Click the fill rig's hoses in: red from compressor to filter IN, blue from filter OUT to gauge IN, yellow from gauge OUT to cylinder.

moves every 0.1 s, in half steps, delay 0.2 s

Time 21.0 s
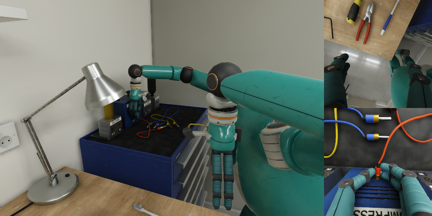C518 R462587507497600501472500404017t500482645i512516646m488516646e533538535 L531574353501600500513500599126t500575645i512426647m488426647e570525289

R536456486500506500500t500500499
R552464477500532500500t500501500
R559486472500564500500m500499500
R549500474500586500500
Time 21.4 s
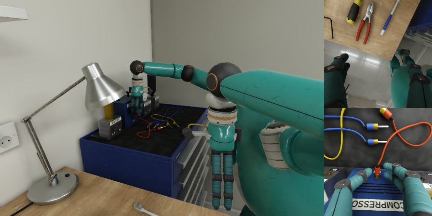C518 R467580505497600501467500405025t500478645i512520647m488521647e536535538 L531574353501600500513500599126t500575645i512426647m488426647e570525289

R536504480500594500500e514486508
R528506483498598499500e511486504
R526508484498600499500e507490503
R526506484499598502500
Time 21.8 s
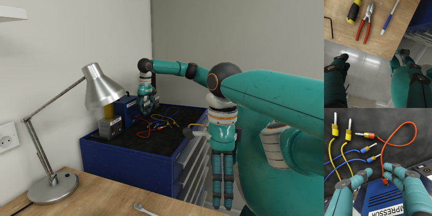C518 R477580500498600504418500443024t500479646i512520647m488520646e540533540 L531574353501600500513500599126t500575645i512426647m488426647e570526289

R526510484500598500500
R526508484500598500500
R526510482500600500500
R529516481499598502500e509492506
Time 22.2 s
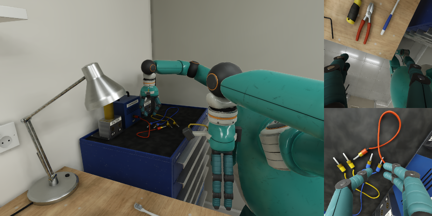C518 R483582496500600504401500512024t500479646i512520647m488520646e541532541 L531574353501600500513500599126t500575645i512426647m488426647e570526289

R531526480499592502500e512494509
R534538479498574499500e511502511
R533546481498554499500e507508509
R522534487500532500500
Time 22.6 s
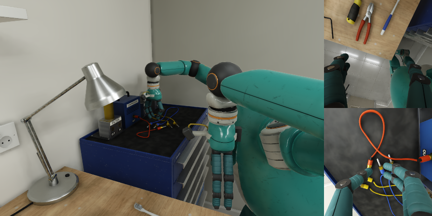C518 R489586492502600503431499572024t500479646i512520647m488520646e543531542 L531574353501600500513499599126t500575645i512426647m488426647e570525289

R511518494500514500500
hold
R500502500
hold
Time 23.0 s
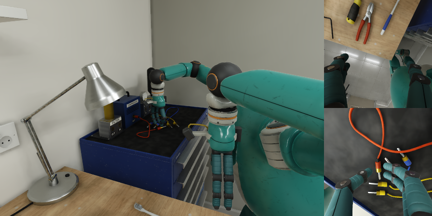C518 R494593490503600502447500585024t500479646i512520647m488520646e544532543 L531574353501600500513500599126t500575645i512426647m488426647e570526289

hold
hold
R498506499500496500500
R497514497500492500500
R497522497500492500500
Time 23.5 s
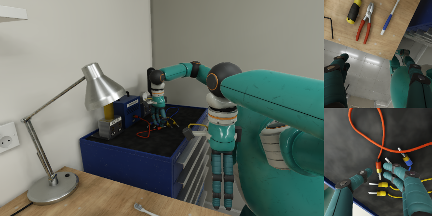C518 R493593490503600502446500584024t500479646i512520647m488520646e544532543 L531574353501600500513500599126t500575645i512426647m488426647e570526289

R498524499
R499518502
R500510500
hold
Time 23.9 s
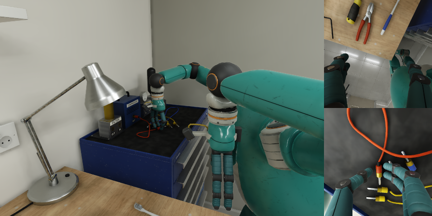C518 R493598490503600502443500582024t500479646i512520647m488520646e543534543 L531574353501600500513500599126t500575645i512426647m488426647e570526289

hold
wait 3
R499500502t500506500i500495500m500495500
hold
R499502502t500506500i500495500m500495500
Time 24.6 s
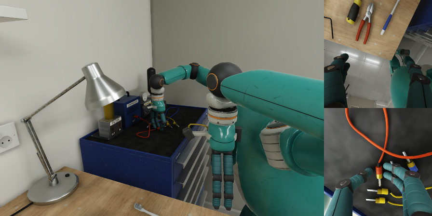C518 R493598489503600502443500582024t500479646i512520647m488520646e543534543 L531574353501600500513500599126t500575645i512426647m488426647e570526289

R499504502t500506500i500495500m500495500
Rt500506500i500495500m500495500
Rt500503500i500495500m500495500
Rt500506497i500496498m500496498
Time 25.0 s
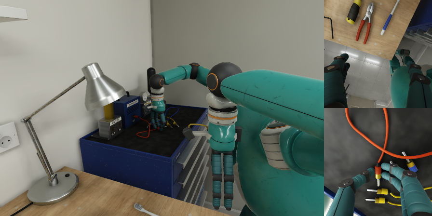C518 R493598490502600502443500582012t500485646i512514647m488514647e543534543 L531574353501600500513500599126t500575645i512426647m488426647e570525289

R499506502t500516492i500489495m500489495
Rt500525486i500483491m500483491
Rt500526485i500481491m500481491
R500502500t500525486
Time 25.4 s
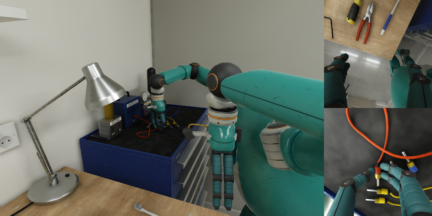C518 R493598490503600502443500582009t500487645i512513646m488512646e543534543 L531574353501600500513500599126t500575645i512426647m488426647e570526289

R500500500
R500494500t500524487i500481491
R500484500t500519491i500485494m500485494
R498458499500498500500t500517492i500487495m500487495
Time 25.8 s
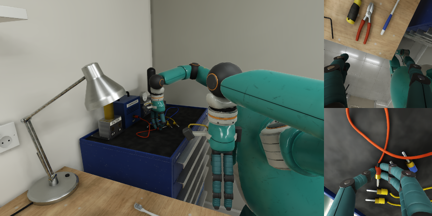C518 R493598490503600502443500582007t500488645i512512646m488512646e543534543 L531574353501600500513500599126t500575645i512426647m488426647e570526289

R497438497500490500500
R487438484502460501500i500486494
R476450473503430503500e475482475
R470464467505416504500e472486472
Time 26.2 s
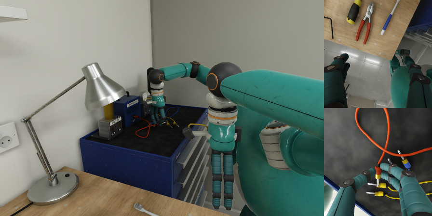C518 R492587489502600503433499574008t500488645i512513646m488512646e542531541 L531574353500600500513500599126t500575645i512426647m488426647e570525289

R470474467505414504500e472492472
R470482467502412505500e477502478
R469488469500410504500e478504480
R469496469500410504500e479510483
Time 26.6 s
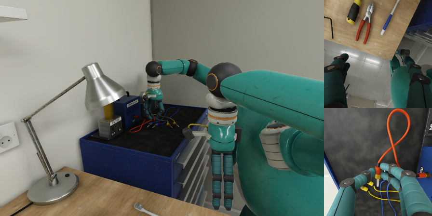C518 R486581482497600505404496528008t500488645i512513646m488512646e536529536 L531574353501600500513500599126t500575645i512426647m488426647e570526289

R469502469500412504500e480514486
R469508469500412506500e482514486
R469516469498412506500e480518486
R469520470496412505500e480520486
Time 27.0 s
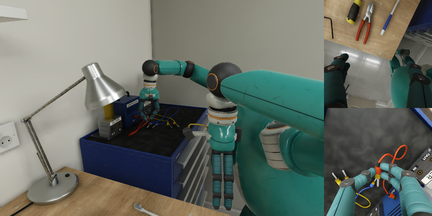C518 R479580475491600501407492463008t500488645i512513646m488512646e532532532 L531574353501600500513500599126t500575645i512426647m488426647e570526289

R469522475497416503500
R467520485499430504500
R469522492499446502500
R477516499499466502500
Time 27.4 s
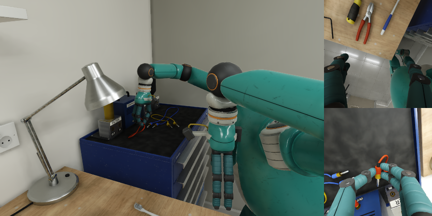C518 R472585469490599492447488416008t500488645i512513646m488512646e528536529 L531574353501600500513500599126t500575645i512426647m488426647e570526289

R486508503500482500500
hold
R499502502
hold
